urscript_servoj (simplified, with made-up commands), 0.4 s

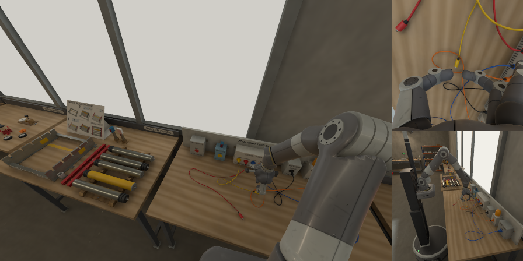R joints 25 36 18 115 -31 33 -2, 551 -82 101, 5 -1 -100, 100 4 5, 17, tips 0 -21 158, 30 125 157, 0 19 160, -30 125 157. Torso joints 869. Base. Camera 23 175 899, 75 17 -64, 22 -98 0
servoj([0.4300, 0.6365, 0.3126, 2.0095, -0.5384, 0.5827, -0.0279])
rq_move(226)
set_thumb([0.000, -0.021, 0.158])
set_index([0.030, 0.125, 0.157])
set_middle([0.000, 0.019, 0.160])
set_ring([-0.030, 0.125, 0.157])
set_torso([0.869])
set_base([0.000, 0.000, 0.0000])

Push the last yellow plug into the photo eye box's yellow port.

servoj([0.3988, 0.6598, 0.2325, 2.0099, -0.4680, 0.4932, 0.1975])
set_middle([0.000, 0.020, 0.160])
set_base([0.000, 0.000, -0.0002])
